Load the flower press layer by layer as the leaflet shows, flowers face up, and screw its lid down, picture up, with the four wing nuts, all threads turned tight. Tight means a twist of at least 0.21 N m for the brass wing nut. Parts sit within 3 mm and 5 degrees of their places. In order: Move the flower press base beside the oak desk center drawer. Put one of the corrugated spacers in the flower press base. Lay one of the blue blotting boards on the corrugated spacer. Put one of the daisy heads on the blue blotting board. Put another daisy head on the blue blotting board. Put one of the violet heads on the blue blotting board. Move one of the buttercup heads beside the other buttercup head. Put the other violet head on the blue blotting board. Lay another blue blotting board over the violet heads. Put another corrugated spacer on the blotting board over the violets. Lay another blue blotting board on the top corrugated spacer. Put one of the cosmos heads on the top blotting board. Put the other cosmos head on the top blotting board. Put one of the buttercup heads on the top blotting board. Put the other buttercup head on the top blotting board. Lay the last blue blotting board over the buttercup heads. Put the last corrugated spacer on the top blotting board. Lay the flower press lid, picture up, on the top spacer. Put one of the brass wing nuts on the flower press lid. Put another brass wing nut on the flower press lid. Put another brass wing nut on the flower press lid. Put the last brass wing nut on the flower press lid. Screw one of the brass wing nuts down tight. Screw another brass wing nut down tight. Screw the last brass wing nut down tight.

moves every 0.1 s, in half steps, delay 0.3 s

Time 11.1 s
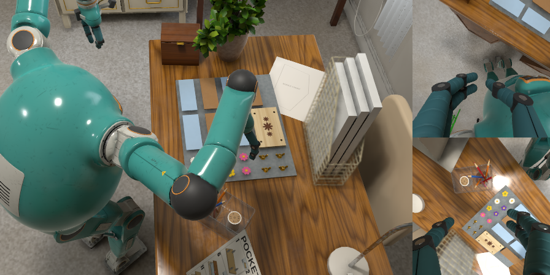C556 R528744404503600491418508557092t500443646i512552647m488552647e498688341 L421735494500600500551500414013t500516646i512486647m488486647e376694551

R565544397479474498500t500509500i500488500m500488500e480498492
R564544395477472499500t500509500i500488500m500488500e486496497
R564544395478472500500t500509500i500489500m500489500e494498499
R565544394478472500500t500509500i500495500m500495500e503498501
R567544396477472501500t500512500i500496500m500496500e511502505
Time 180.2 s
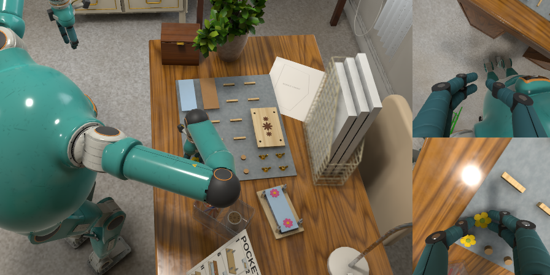C556 R499809432500600500570500571021t500481644i512520646m488518646e515724364 L402735493500600500551500414013t500516646i512486647m488486647e358694550

Ri500487496m500488496
Rt500514495i500488496m500489496
Rt500513495i500489496
R500492500m500490497
R500482500t500512496
R503464501500508500500i500490497m500491497
R508442502500524500500
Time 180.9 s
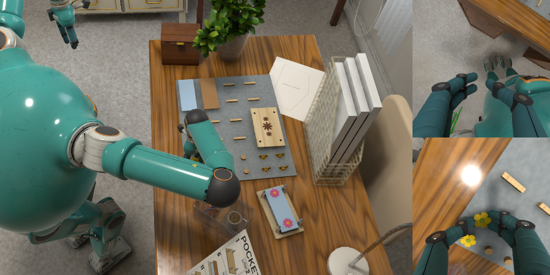C556 R499809432500600500570500571021t500480645i512520646m488518646e515724364 L402735493500600500551500414013t500516646i512486647m488486647e358694550

R527436503500544500500t500512496
R549448505500564500500
R566466508500574500500t500511496i500491497m500492497
R572482506500578500500
R571492507500580500500e503496508
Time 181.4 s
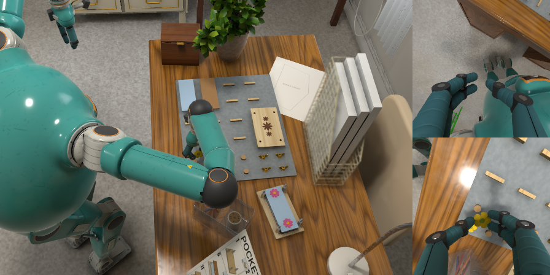C556 R503797432500600500585500553022t500480645i512519646m488518646e513719361 L402735493500600500551500414013t500516646i512486647m488486647e358694550

R567498505500580500500
R566500503501578497500
R562502498499578498500
R560500495500578500500
R558500492502578499500
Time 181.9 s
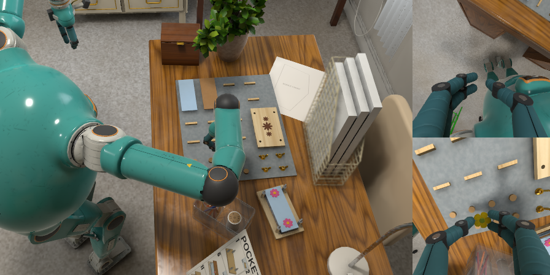C556 R522793434499600500598501482022t500480645i512520646m488518646e513717362 L402735493500600500551500414013t500516646i512486647m488486647e358694550

R557500487502578499500
R555500484500580500500
R554500480499580498500
R552500474499578498500
R549500469500578500500
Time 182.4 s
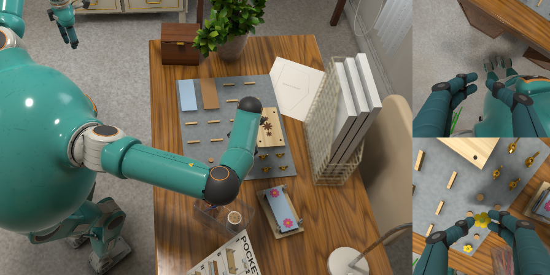C556 R538793432499600500561501420022t500480645i512520646m488518646e514719363 L402735493500600500551500414013t500516646i512486647m488486647e358694550

R545498464502578499500
R540498460501578497500
R539500454499578498500
R535500449500578500500
R532500444500578500500
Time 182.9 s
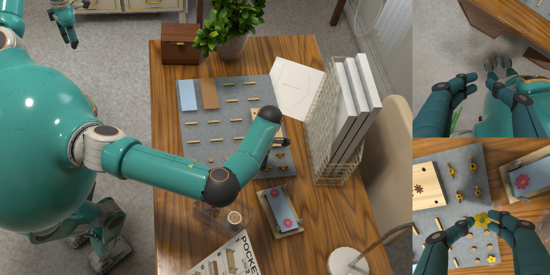C556 R551793424500600501491501400022t500480645i512520646m488518646e513719362 L402735493500600500551500414013t500516646i512486647m488486647e358694550

R530500441499578498500
R529500436499578498500
R531500432500578500500
R534502430502574499500
R532504437502562499500
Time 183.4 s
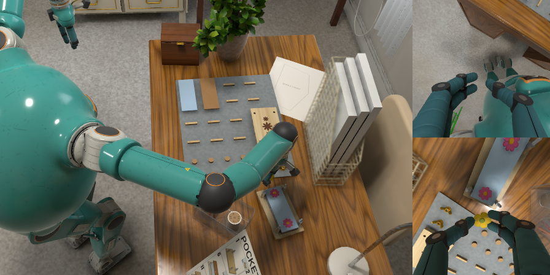C556 R560793410500600500426500433022t500480645i512520646m488518646e511717357 L402735493500600500551500414013t500516646i512486647m488486647e358694550

R523508455500542500500
R513508476500524500500
R504504492
hold
hold
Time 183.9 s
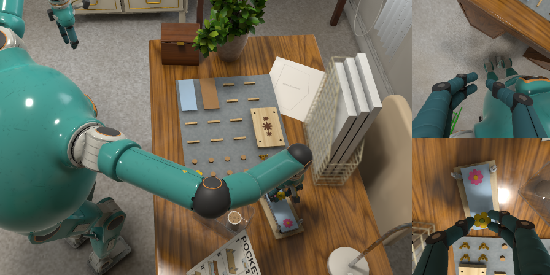C556 R568795395500600500402500481022t500480645i512520646m488518646e508716354 L402735493500600500551500414013t500516646i512486647m488486647e358694550

hold
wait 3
R503514501498512501500
R503528501498522501500
R500536500500518500500
R500534500
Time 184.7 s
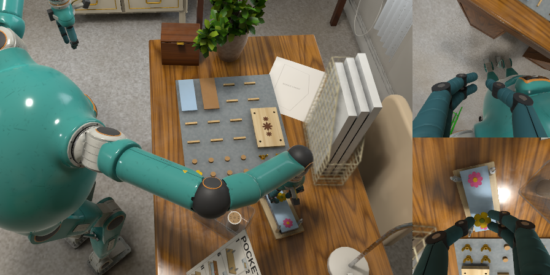C556 R568795394500600500401500483022t500480645i512520646m488518646e508716354 L402735493500600500551500414013t500516646i512486647m488486647e358694550

R500526500
R500516500
R500508500
hold
hold
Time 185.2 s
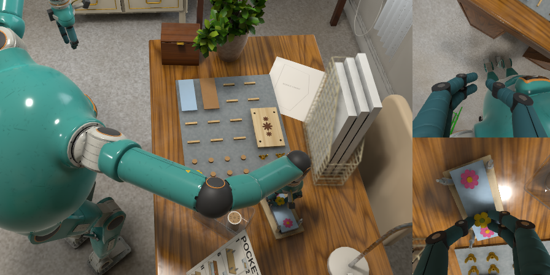C556 R568803394500600500400500494022t500480645i512520646m488518646e510719355 L402735493500600500551500414013t500516646i512486647m488486647e358694550

hold
Ri500490496
hold
hold
Rt500510497i500492498m500493498
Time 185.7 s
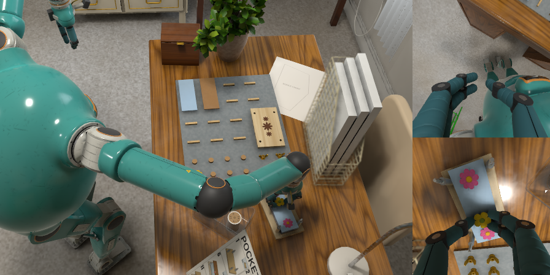C556 R568804394500600500400500494022t500480645i512519646m488518646e510719355 L402735493500600500551500414013t500516646i512486647m488486647e358694550

Rt500504499i500497499m500497499
Rt500499500i500501500m500501500
Rt500498500i500502500m500502500
Rt500497500i500503500m500503500
Rt500496500i500504500m500504500
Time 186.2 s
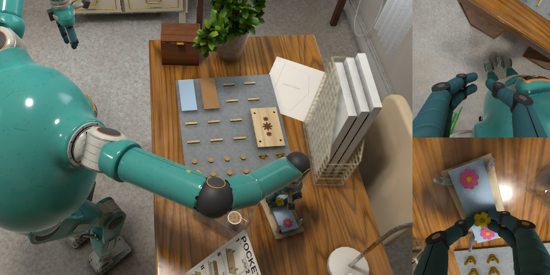C556 R568804394500600500400500494023t500479645i512520646m488519646e510719355 L402735493500600500551500414013t500516646i512486647m488486647e358694550

Rt500495500i500505500m500506500
Rt500496500
Rt500497500m500504500
hold
Ri500501500
